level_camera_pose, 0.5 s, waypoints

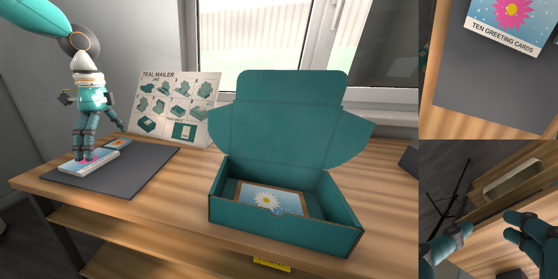R 371 130 -19, 17 97 15, -69 1 72, 35, tips 0 -27 145, 12 25 146, -12 25 147. L -280 188 396, 0 100 -2, -1 2 100, 126, tips 0 90 137, 12 -88 137, -12 -88 137. Base. Head 46 24. Camera 1063, 0 41 91, 100 0 0
R593533245517597515431501572035t500500500i500500500m500500500 L430547349500600498499502600126t500500500i500500500m500500500 B500500500 E500500

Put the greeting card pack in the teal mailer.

Ri500500501m500500501 L403548360500600498533502594126
